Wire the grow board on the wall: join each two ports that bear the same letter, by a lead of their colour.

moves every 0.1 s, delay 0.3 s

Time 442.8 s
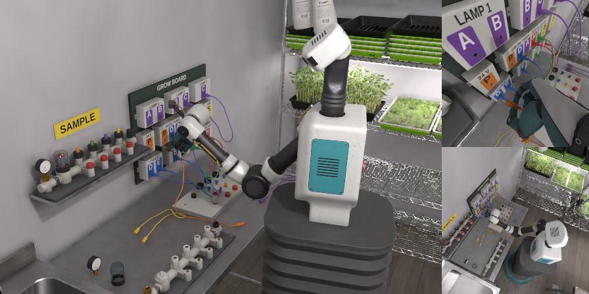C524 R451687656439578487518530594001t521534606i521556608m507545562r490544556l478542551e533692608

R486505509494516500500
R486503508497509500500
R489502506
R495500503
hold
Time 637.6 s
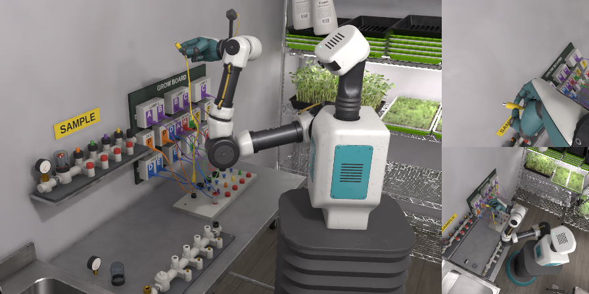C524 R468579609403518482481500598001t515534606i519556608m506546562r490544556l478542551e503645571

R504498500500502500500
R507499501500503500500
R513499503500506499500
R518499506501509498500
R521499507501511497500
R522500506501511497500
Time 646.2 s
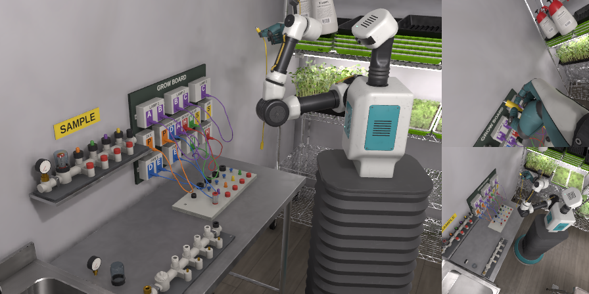C524 R536583695407531521523500597001t519534606i518555608m506545562r490543555l478542551e547638639

hold
hold
hold
Rt500512494i502489493
hold
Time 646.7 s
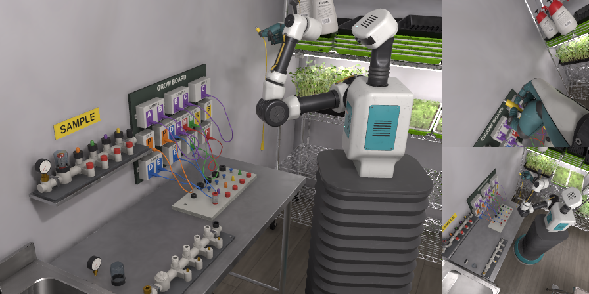C524 R536583695407531521523500597001t520534606i519556608m506545562r490543555l478542551e547638639

hold
hold
hold
hold
hold
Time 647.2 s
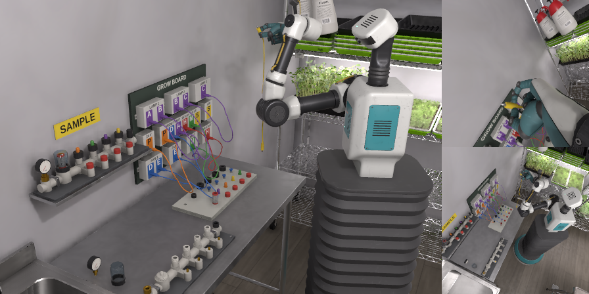C524 R536583695407531521523500597000t517534606i525555608m506545562r490543555l478542551e547638639

hold
hold
Rt504512493i496489493
hold
hold
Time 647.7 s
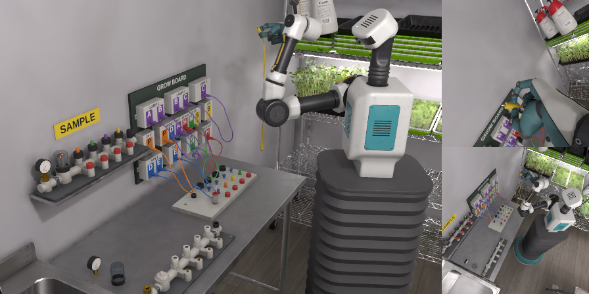C524 R536583695407531521523500597000t516535606i525554608m506545562r490543555l478542551e547638639

hold
R502501500500502500500t502512494i502489494
R504504502499504500500
R506509505498508500500
R508514508497512499500
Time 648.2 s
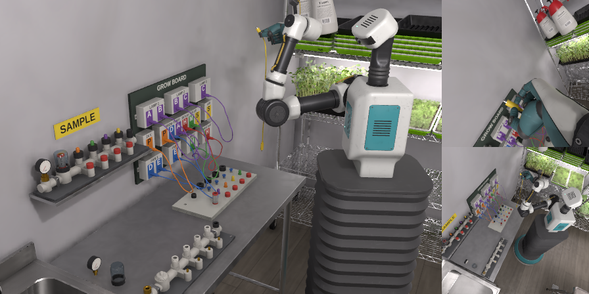C524 R536583695407531522523500597001t519534606i519555608m506545562r490543555l478542551e547638639

R513519511497517499500
R517524513497521499500
R521527513498524499500
R524528513500526498500t501514493i503486491
R526529513502527499500t501512494i503488492
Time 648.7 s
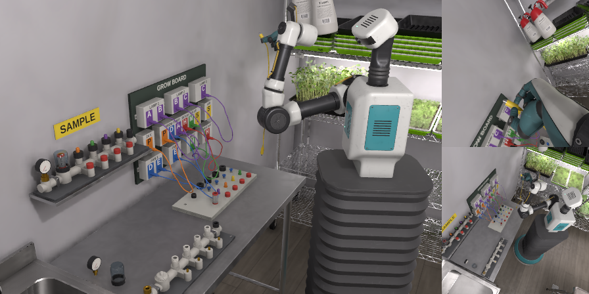C524 R540591701414533539543504590001t519534606i519556608m506545562r490543555l478542551e548645639

R525530512504527500500t501514493i503486491
R522531512506525502500t502517491i504484489
R520533513507522503500t501516491
R519535513508519504500t501511495i503488493
R517536513509516504500
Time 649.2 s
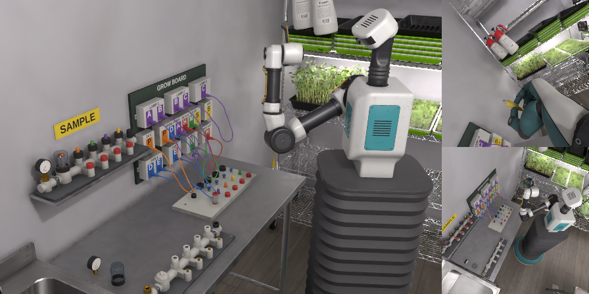C524 R553607709441532575579501561001t518535606i519556608m506545562r490543555l478542551e555666644

R509537511507510503500t501513494i503487492
R500538511504505502500t501515492i503485490
R491536513502502501500t501513493i503487491
R483533517502500500500t502515492i504485490
R479531520501498500500t502518490i503483488
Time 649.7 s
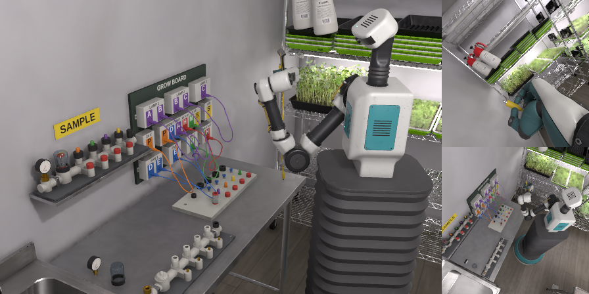C524 R561626718463517591593500538001t517534606i519556608m506545562r490543555l478542551e574692659

R479528522499496500500t502520488i504481486
R480526523497494499500t503522487i505479484
R480526524496492497500t503524484i505477481
R479524524494491496500
R478524525493490496500
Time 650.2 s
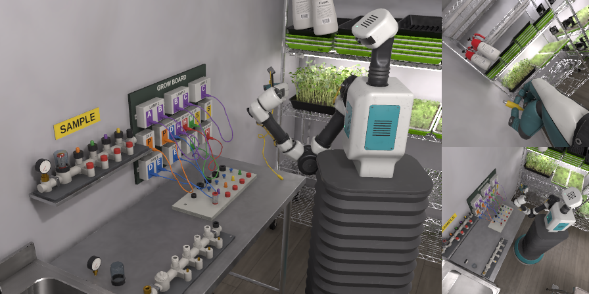C524 R552643728460515590592500540000t517535606i519555608m506545562r490543555l478542551e589702673

R478523525492489495500t504523485
R477523524491487493500
R476521524490487492500
R476521524489486490500
R475521524489485489500
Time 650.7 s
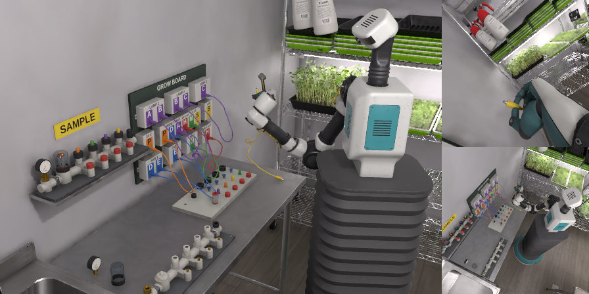C524 R540657742447528580583499556000t516535606i519555608m506545562r490543555l478542551e597702686

R475521524489484487500
R475521525488484486500
R474521526487484485500
R474521524487486485500
R473522521488489486500
